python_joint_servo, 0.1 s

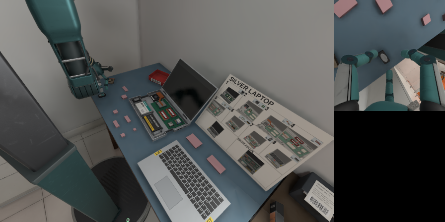R joints -60 3 96 -34 -91 -129, 282 224 848, -12 -23 -96, -99 -1 13, 63, tips 0 -40 153, 34 20 152, -35 20 153. Torso joints 777. Base. Camera -140 -401 1419, 63 29 -72, 49 -87 8
arm.servo_j([-1.048, 0.059, 1.673, -0.594, -1.581, -2.253])
arm.gripper.move(0.063)
arm.move_thumb(0.000, -0.040, 0.153)
arm.move_index(0.034, 0.020, 0.152)
arm.move_middle(-0.035, 0.020, 0.153)
torso.move(0.777)
base.move(0.000, 0.000, 0.000)

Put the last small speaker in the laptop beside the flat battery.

arm.servo_j([-1.042, 0.059, 1.660, -0.587, -1.568, -2.248])
arm.move_index(0.033, 0.020, 0.152)
arm.move_middle(-0.034, 0.020, 0.153)
